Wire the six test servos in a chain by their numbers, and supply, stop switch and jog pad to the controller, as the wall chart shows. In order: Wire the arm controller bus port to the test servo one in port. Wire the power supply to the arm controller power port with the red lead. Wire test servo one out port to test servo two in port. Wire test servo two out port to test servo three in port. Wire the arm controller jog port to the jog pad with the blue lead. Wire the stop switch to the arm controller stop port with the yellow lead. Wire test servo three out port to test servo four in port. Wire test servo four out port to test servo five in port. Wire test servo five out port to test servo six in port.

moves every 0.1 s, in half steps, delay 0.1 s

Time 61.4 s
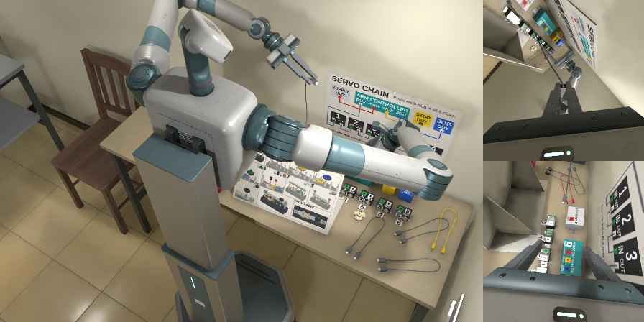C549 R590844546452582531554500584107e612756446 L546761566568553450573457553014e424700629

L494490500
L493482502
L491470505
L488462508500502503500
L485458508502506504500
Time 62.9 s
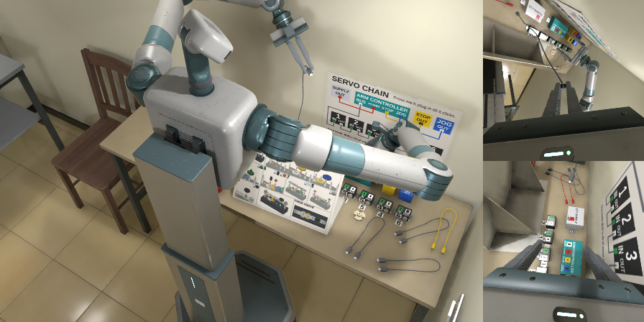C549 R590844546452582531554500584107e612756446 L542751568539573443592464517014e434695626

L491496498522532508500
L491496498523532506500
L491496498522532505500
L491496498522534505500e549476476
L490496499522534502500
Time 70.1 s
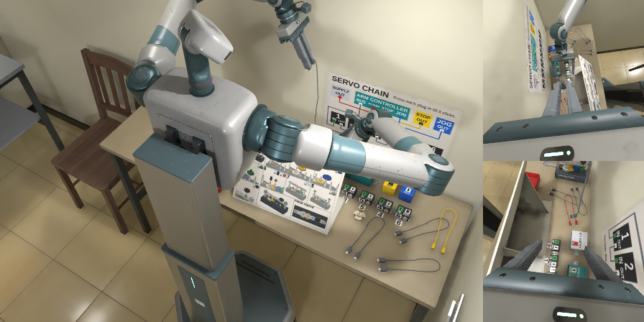C549 R565832550451582531554500584107e613753449 L542743565538590477447500415014e443692623

hold
hold
L498498493500504500500
L501498490500508500500
L506498484500514500500
L509498476500520500500
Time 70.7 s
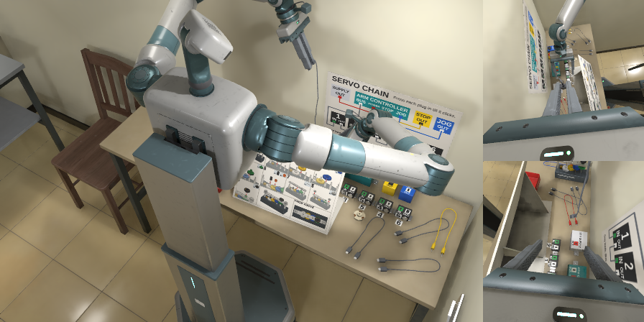C549 R565832550451582531554500584107e613753449 L543743564537590476445500417014e445693622

L514500468500526500500
L518500463500532500500
L519498459500536500500
L520498457500538500500
L520498457501538498500
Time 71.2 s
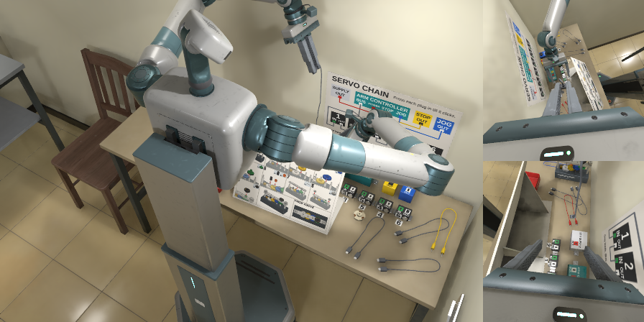C549 R566832550451582531554500584107e613753449 L547743557530590468428500431014e455696619

L519498459501538498500
L519498459500536497500
L519498459498536499500e554512472
L516500462500534500500
L513498466500530500500
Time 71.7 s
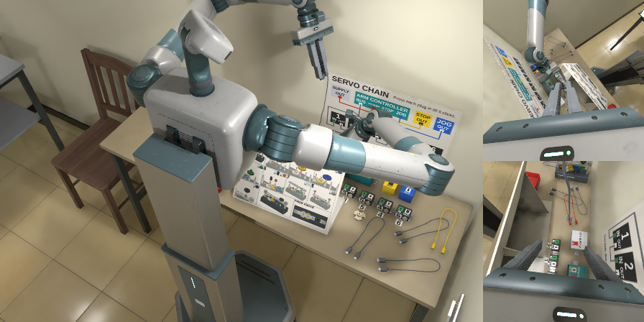C549 R565832550451582531554500584107e613753449 L552743548520590461411500454014e466699614

L509498474500524500500
L505498481500518500500
L502498488
hold
hold
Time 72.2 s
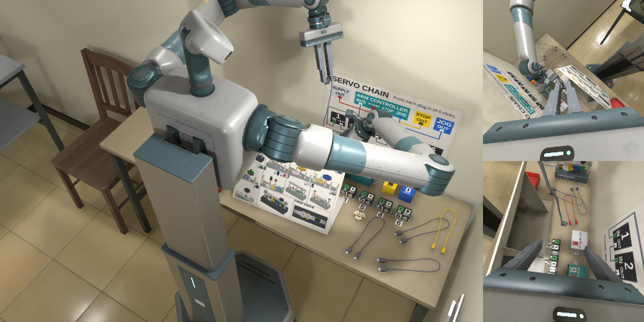C549 R566832550451582531554500584107e613753449 L554743544514590458405499468014e471700611

hold
hold
hold
L497498497500502500500
hold
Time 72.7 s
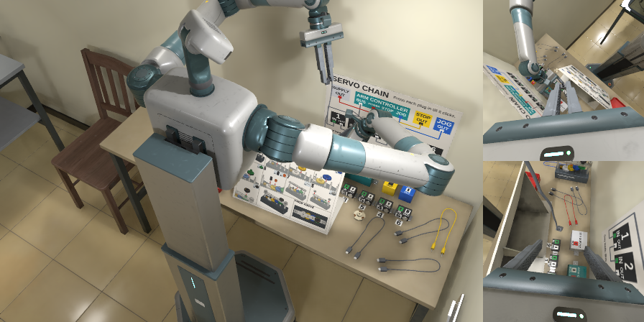C549 R565832550451582531554500584107e613753449 L554743543514590458405500468014e472700610

hold
hold
hold
hold
hold
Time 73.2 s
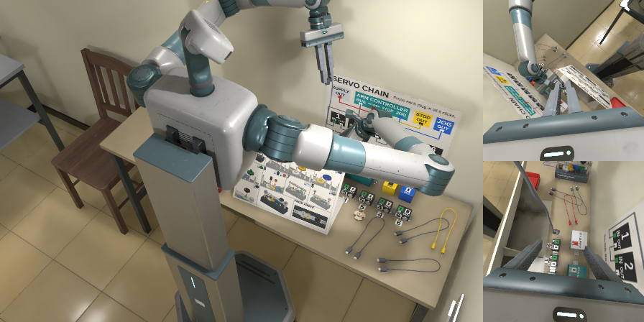C549 R566832550451582531554500584107e613753449 L555743543513590458405499469014e472701610

hold
hold
hold
hold
hold
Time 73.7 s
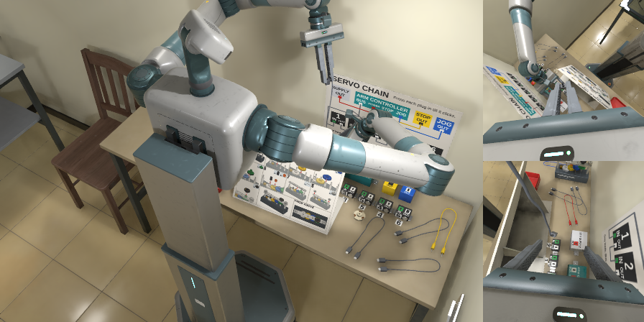C549 R565832550451582531554500584107e613753449 L554743543513590458405499469014e472701610

hold
hold
hold
hold
hold
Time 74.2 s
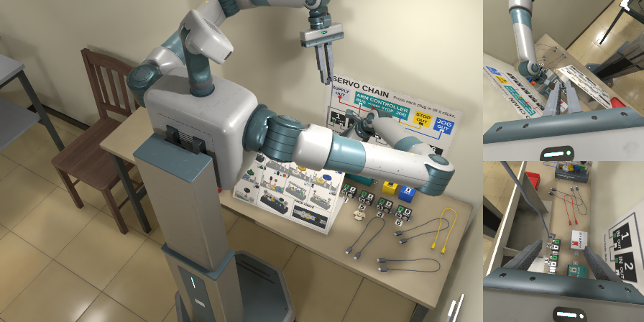C549 R565832550451582531554500584107e613753449 L554743543513590458405499469014e472701610

hold
hold
hold
hold
hold
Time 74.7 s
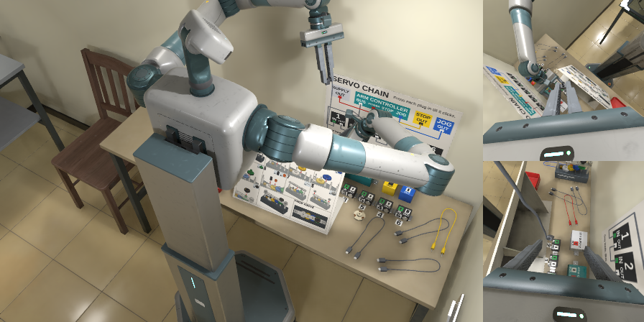C549 R565832550451582531554500584107e613753449 L554743543513590458405499469014e472701610

hold
hold
hold
hold
hold
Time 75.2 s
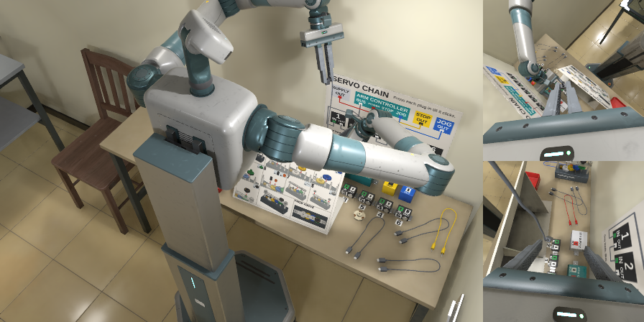C549 R565832550451582531554500584107e613753449 L554743543513590458405499469014e472701610

hold
hold
hold
hold
hold
